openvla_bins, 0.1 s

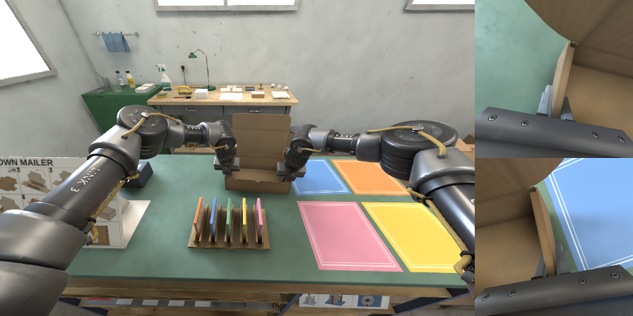R 227 100 746, 4 53 84, 100 5 -8, 9. L -41 75 777, 3 51 86, 100 6 -7, 9. Base. Head 6 38. Camera 560, 0 -79 -62

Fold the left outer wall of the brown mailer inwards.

121 130 124 128 128 128 0 121 131 124 128 128 128 0 128 128 128 128 128
